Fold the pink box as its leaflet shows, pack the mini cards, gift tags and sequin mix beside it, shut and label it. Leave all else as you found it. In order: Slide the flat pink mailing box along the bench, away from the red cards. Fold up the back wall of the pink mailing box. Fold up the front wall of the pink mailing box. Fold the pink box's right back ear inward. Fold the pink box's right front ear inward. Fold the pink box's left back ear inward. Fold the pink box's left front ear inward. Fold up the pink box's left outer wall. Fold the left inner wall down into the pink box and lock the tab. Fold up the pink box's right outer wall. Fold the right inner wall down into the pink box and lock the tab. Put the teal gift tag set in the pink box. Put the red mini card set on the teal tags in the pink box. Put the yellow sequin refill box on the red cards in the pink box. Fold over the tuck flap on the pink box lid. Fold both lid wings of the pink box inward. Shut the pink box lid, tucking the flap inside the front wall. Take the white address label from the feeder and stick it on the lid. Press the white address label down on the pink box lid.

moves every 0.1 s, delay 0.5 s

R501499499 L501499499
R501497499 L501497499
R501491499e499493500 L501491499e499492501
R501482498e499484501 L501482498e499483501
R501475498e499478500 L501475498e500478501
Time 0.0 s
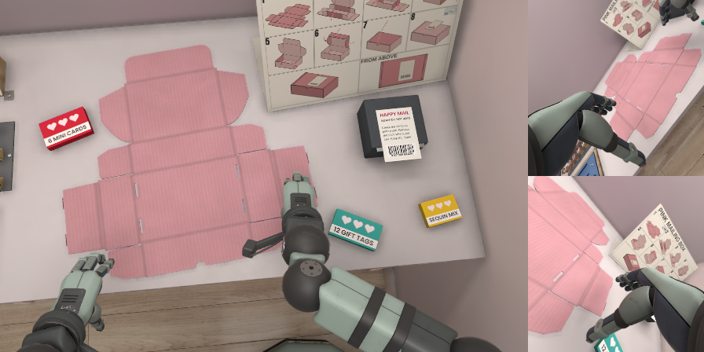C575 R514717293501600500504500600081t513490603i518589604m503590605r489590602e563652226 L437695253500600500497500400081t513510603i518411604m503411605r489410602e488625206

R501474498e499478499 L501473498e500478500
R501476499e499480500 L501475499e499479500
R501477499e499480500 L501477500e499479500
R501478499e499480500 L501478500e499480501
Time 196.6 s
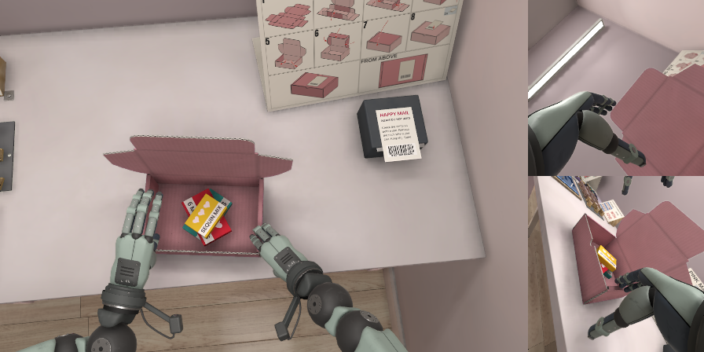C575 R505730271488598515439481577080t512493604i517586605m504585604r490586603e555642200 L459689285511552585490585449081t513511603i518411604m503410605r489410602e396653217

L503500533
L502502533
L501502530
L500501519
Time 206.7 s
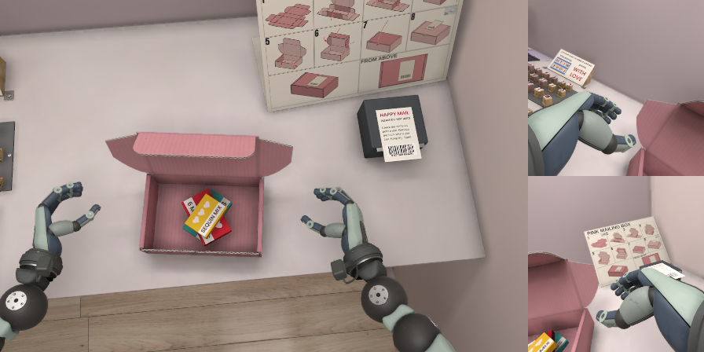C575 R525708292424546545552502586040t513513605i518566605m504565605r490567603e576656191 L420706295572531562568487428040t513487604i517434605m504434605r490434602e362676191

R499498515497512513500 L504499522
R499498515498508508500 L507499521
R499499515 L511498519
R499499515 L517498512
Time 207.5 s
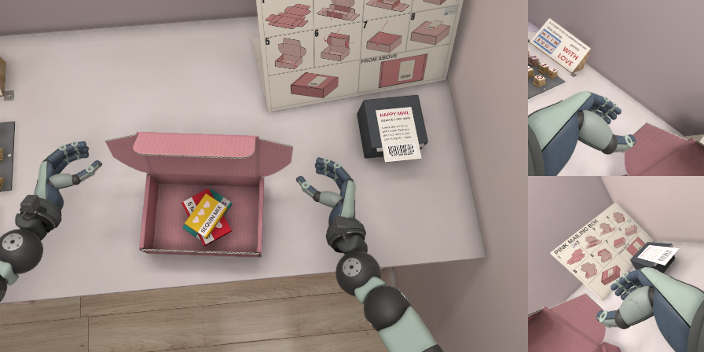C575 R524706306428525565569528566040t513513605i518566605m504565605r490567603e569662198 L421706314577525559564472429040t513487604i517434605m504434605r490434602e372676203

R486499505
R484499502
R484499500
R484499499
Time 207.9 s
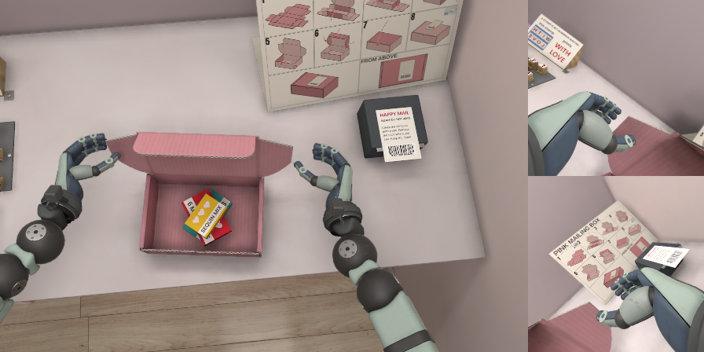C575 R522706314428525565569528566040t513513605i518566605m504565605r490567603e561664203 L432706317577525559564472429040t513487604i517434605m504434605r490434602e378677209

R486499499 L501499499
R491499499
hold
hold
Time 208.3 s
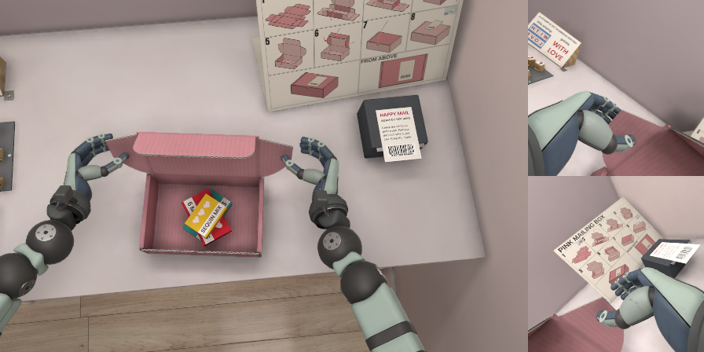C575 R515706316428525565569528566040t513513605i518566605m504565605r490567603e556665205 L433706317576525559564472429040t513487604i517434605m504434605r490434602e379676209

hold
hold
R501499498
R502499498 L501499500
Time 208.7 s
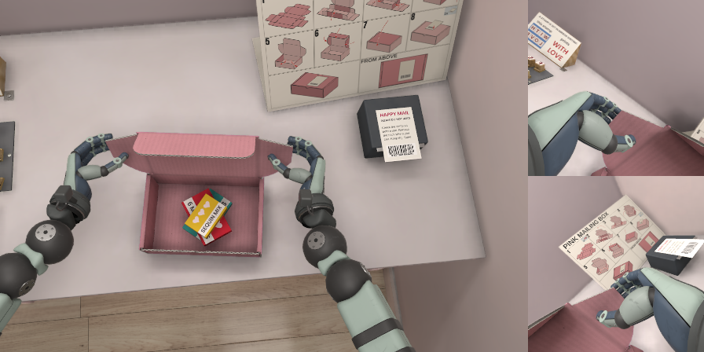C575 R511706316428525565570528566040t513513605i518566605m504565605r490567603e553665206 L433706317576525559564472429040t513487604i517434605m504434605r490434602e379677209

hold
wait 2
R501499497t500501500i500498500m500498500r500498499 L501498497501500500500t500498500i500502500m500502500r500502500
R501498496t500505500i500495500m500495500r500494499 L501498496t500495500i500505500m500505500r500505500
R502498495501500500500i500495500 L500498496i500505500m500505500r500505500
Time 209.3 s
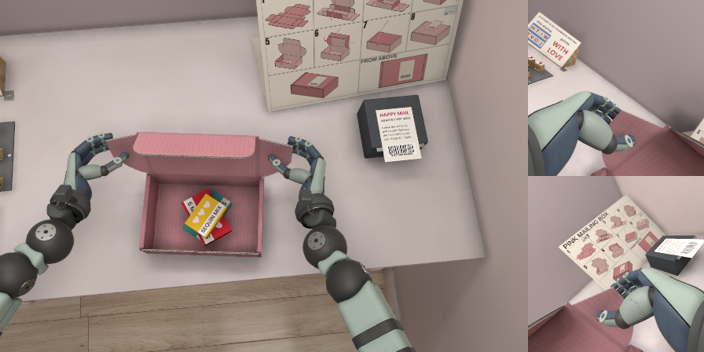C575 R511706316428525565570528566040t513513605i518566605m504565605r490567603e553665206 L433706317576525559564472429040t513487604i517434605m504434605r490434602e379677209

R502498495t500505500i500495500m500495500r500495500 L500498496501500500500t500496500i500505500m500505500r500505500e500504500
R502498495501500501500t500505500i500495500m500495500r500496500 L500498495t500496500i500505500m500505500r500505500e499505499
R501498495501500501500t500505500i500495500m500495500r500496500 L501498495i500505500m500505500r500505500
R500498496501500500500t500505500i500495500m500495500r500496500 L501498497501500500500t500497500i500505500m500505500r500505500
Rt500505500i500495500m500495500r500496500 L501499498t500497500i500505500m500505500r500499500
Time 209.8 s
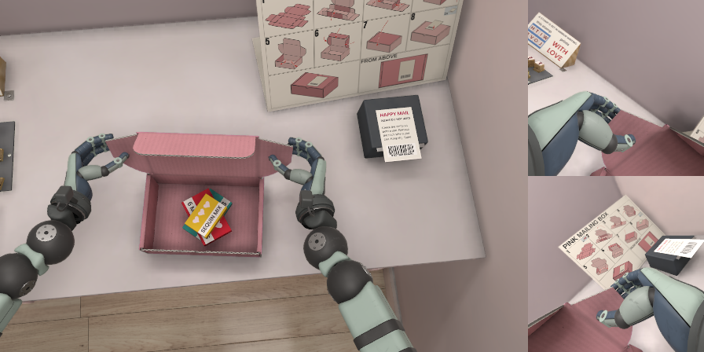C575 R511706315428525565569528566034t513515605i518563605m504562605r490563602e555664205 L433706317577525559564472429035t513485604i517437605m504437605r490437602e379677209

Rt500505500i500495500m500495500r500496500 Lt500496500i500505500m500505500
Rt500505500i500494500m500495500r500496500 Li500505500m500505500
Rt500505500i500494500m500495500r500496500 Lt499496500i500506500m500505500
R500499497500501500500t500505500i500494500m500495500r500495500 L501498497t499496500i500506500m500506500
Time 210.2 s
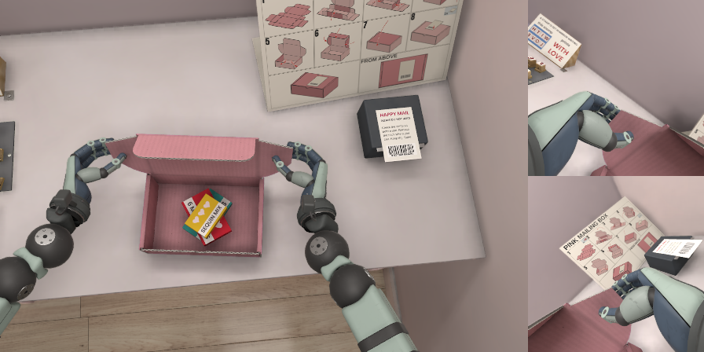C575 R512705314428524565569527567023t513521605i518557605m504556605r490558602e556664205 L433705315576524560564473428025t513481604i517443605m504443605r490442602e377678208

R498498492500504499500t500501500i500494500m500495500r500501500 L503497492500497502500t500496500i500506499m500506499
R495496486501507498500i500494500m500495500 L506495486501493503500t500496500i500501499m500506499
R492495484501508497500t500509497i500495498m500498499r500498499 L509494483502491503500t500496500i500499500m500505500
R490495484501509496500t502524491i499487494m500495497 L511495483502491503500t501488496i500508497m500503498r500502499
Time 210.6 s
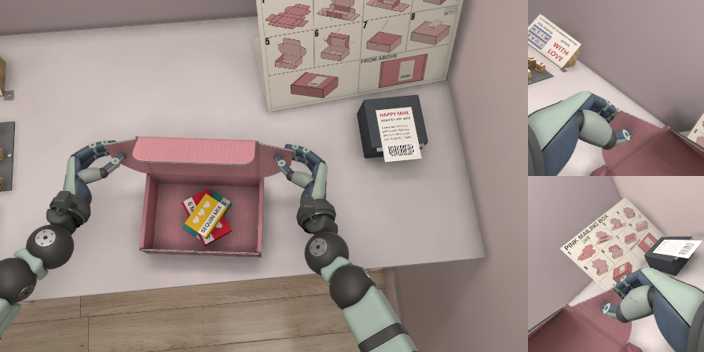C575 R512705314428524565569527567011t513527605i518551606m504550605r490554602e556664205 L433706315577524560564473428015t513477604i517449606m504449606r490441602e377678208

R487496484501510496500t505536481i498480489m500492495r500496499 L513497483502490504500t504475489i499518493m500507496r500504499
R485498483502511496500t506536479i498480489m501489494r500495498e488504505 L514499483502489504500t506468481i498524487m501511492r500506499
R484499483502511497500t506532481m501487493r500494498 L516499482502489503500t505471483i499518490
R483501483502511497500t506529482i498480488m501486492 L519500482502490503500t505474485i499520489m500514492r500504499
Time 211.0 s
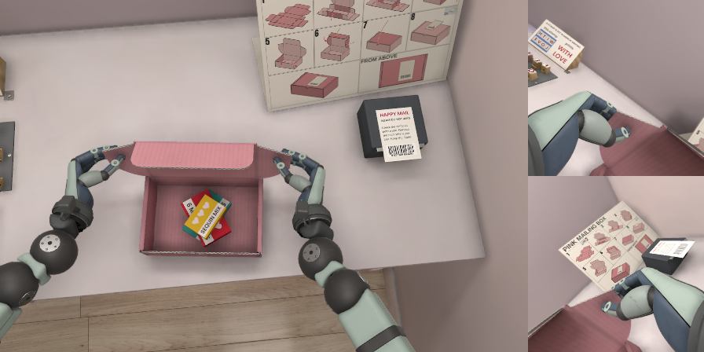C575 R510705310433525570575525562007t513527605i518547607m504546606r490554602e557662204 L434705312572525565570476432007t512473604i518453605m504455606r490440602e376677207

R482502483501510497500t506529483i498479488 L519502483502490503500t505476487r500503499
R483505484500509497500t505530482 L519504483501491503500t505477487i498522488m497515491r500503500
R484508485499508497500 L519506484500492503500r500502500
R483510485499507498500 L520508485499493503500
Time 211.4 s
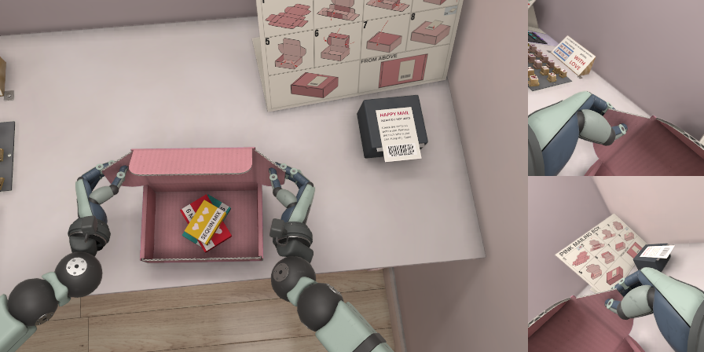C575 R506704304446527580584518550000t512536603i518544605m504547606r490551601e553662206 L438704306559527576580482443000t512465602i517456604m506455605r490445601e378677208

R486513485500504499500t506531481r500500501 L516512487500496502500m500516491r500503500
R489515485501500500500 L511515487502500501500t504474484i498521489m499512494
R491517485502498501500 L507518488503502500500
R492518486502497501500t504530482r500497499 L506520490502502500500r500503499
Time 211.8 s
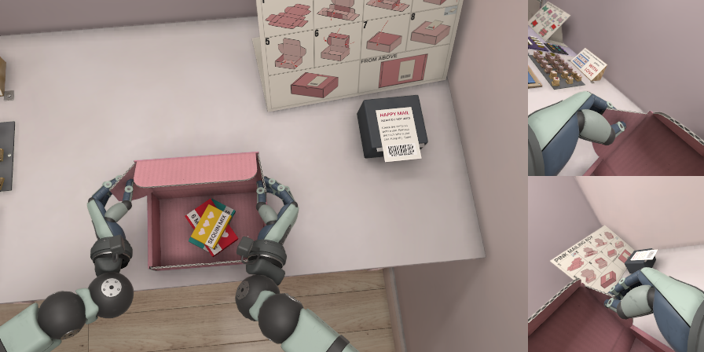C575 R501704298461527588592513537000t513534604i518544604m503546605r490547600e546667208 L442704299546527585589487456000t513463601i518455605m505453605r490448601e384681212

R493518487502497501500 L505521491502502500500
R492517487502497501500 L504522490502502500500
R492519488502497501500t503529483i498476487m502485491 L503523491502502499500
R493521490502497501500 L503525492502502499500
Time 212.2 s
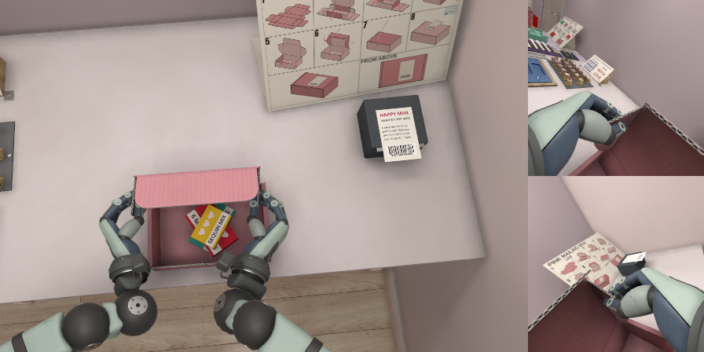C575 R499706292469525592595509530000t514535603i518546605m503547606r490547601e543673209 L445706292539524589592491462000t514466602i518456605m501453605r490451601e385680213

R493522492503497501500 L503526493502502500500
R493524492502497500500 L502528493502502500500
R498518493502498501500 L499522494502502499500
R502514493502498501500 L496518494501503499500
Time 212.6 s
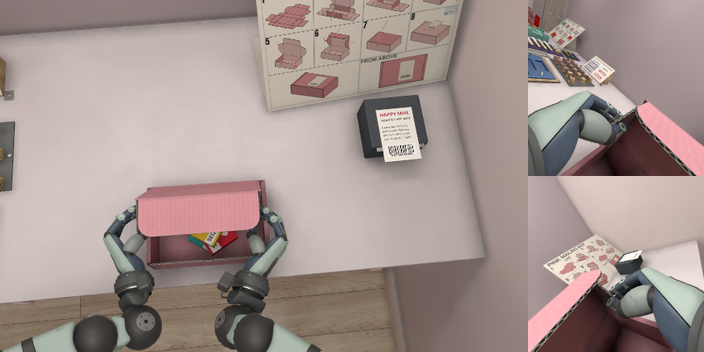C575 R499712287468519593595507531000t514535603i518546605m503547606r490545601e544676208 L445711287539519590592493461000t515467602i517456605m500453606r489453600e388674215

R502508496 L496512496
hold
R498501500t503531482i498480489 Lt503470483r501501500
hold
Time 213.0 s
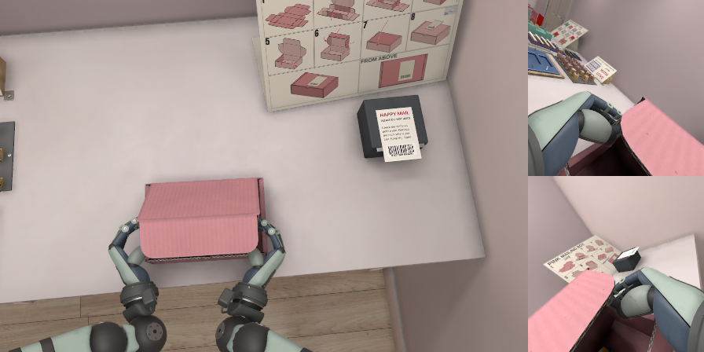C575 R498720283467515593595505532000t514535603i518546605m500546605r490544600e543678208 L445719284539513591592495462000t515467602i517455605m500453606r489453600e394671218

Rm504485491r501498500 L499500500500500500500
hold
hold
hold
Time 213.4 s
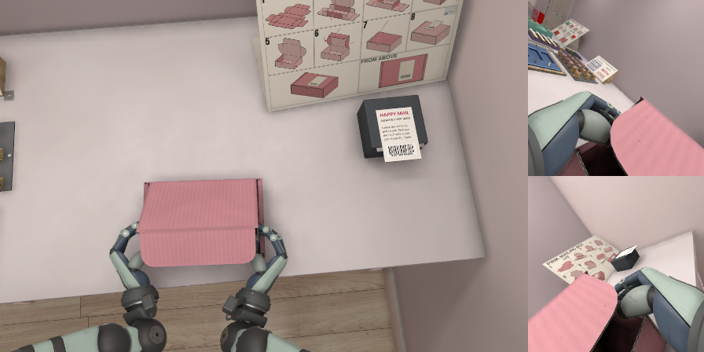C575 R499723282467512593594505533000t513534604i518544605m500546605r489545600e543678208 L444722283539511591592496461000t515467602i517456605m500453606r490454600e396670219

R499501500m501487492r500497499
L500499499500500500500
hold
Rm499488494r500496498
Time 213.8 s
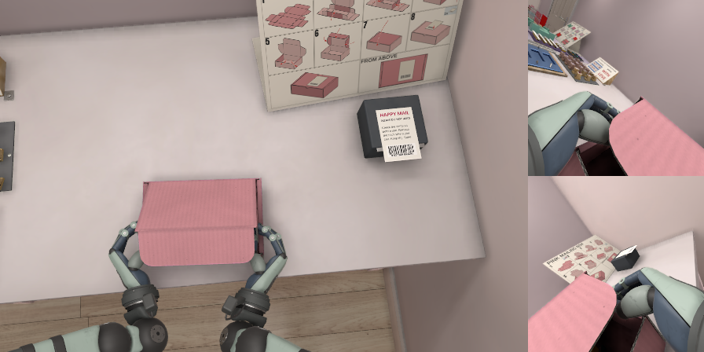C575 R499723282467513593594505533000t513534604i518544605m503546604r490545601e543678208 L444722284537511592593496463000t515467602i517456605m500453606r490454600e395671219

hold
Lt503477489i499516492m503509496
Rm496489494 Lt501492497i500506498m501503499
Lt500501500i500499500m499500500
Lm499499500r500499500
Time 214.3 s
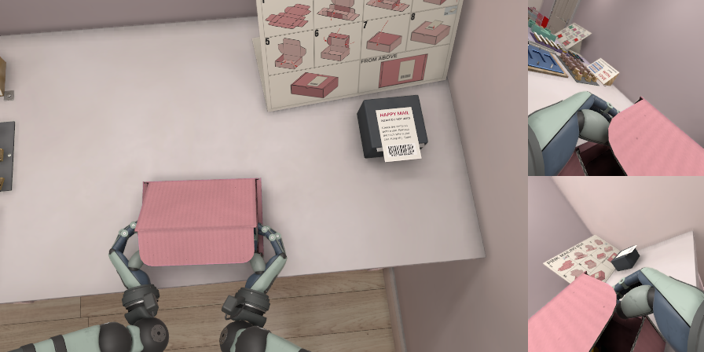C575 R499723282467513593594505533000t513534604i518544605m505545604r490545601e543678208 L444722284536511593593497464000t515467603i517456605m501454606r490454600e395671219

Rm503486492 Lm499498500r500498500
Lt500500499i500499500
Lt500502500i500497500m499496500r500496500
Rm501487493 Lt499508500i500491499m499492499r500492501
